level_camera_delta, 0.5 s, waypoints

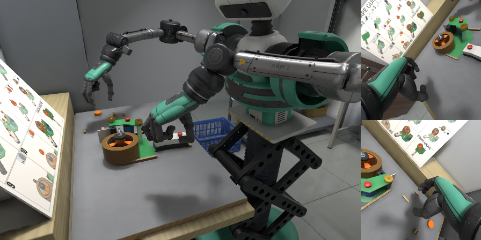R -292 303 808, 4 100 -6, -75 -1 -66, 52, tips 15 14 124, 24 81 125, 6 80 125, -10 40 66, -21 39 59. L -28 286 466, -1 100 -1, 100 1 -3, 26, tips 16 -19 107, 17 -75 107, 7 -44 74, -10 -41 66, -21 -39 59. Base. Camera 440, 0 43 90, 100 1 0

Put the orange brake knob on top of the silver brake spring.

R444522603501500500502t500499500i500500500m500501500r500501501l500500500 L500500500500500500501t501500499i500500501m500500500l499500499 B500501500
